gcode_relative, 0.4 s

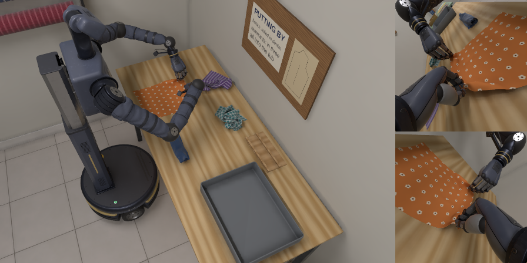R 537 -35 52, 10 1 -100, 0 100 1, 0, tips 15 44 125, 22 50 125, 5 50 126, -12 47 122, -28 49 109. L 539 155 52, 9 0 -100, 0 100 0, 0, tips 17 -46 121, 22 -60 125, 4 -59 125, -12 -55 122, -28 -57 109. Base. Camera 7 -1225 1414, 27 55 -79, 90 -43 1

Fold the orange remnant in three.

T1 G91 G1 X-19.9 Y-14.3 Z19.8 A-0.8 B-7.5 C0.1 S0.0
T2 G91 G1 X-21.3 Y-2.7 Z20.7 A0.1 B-8.1 C0.0 S0.0
